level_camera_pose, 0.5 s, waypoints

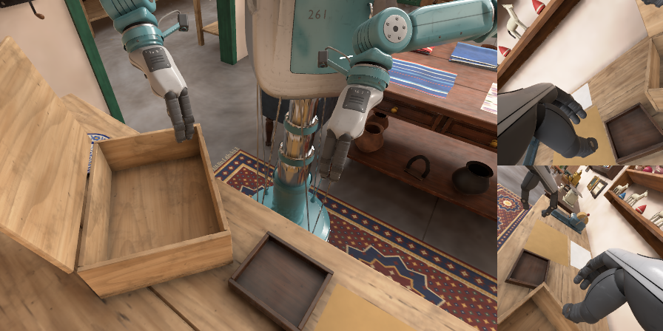R -124 323 421, 5 99 -10, 46 -11 -88, 37, tips 15 20 124, 21 72 126, 4 72 125. L 145 363 364, -6 99 -13, 40 15 91, 36, tips 15 -20 124, 21 -72 126, 4 -72 125. Camera 661, 0 71 71, 100 0 0
R469581355505599490546489412037t500500500i500500500m500500500 L536591341494599487540515591036t500500500i500500500m500500500

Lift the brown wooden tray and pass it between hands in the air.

R481582347509599488557485419026t500505500i500496500m500497500 L531609337487598483558521578026t500496500i500504500m500503500
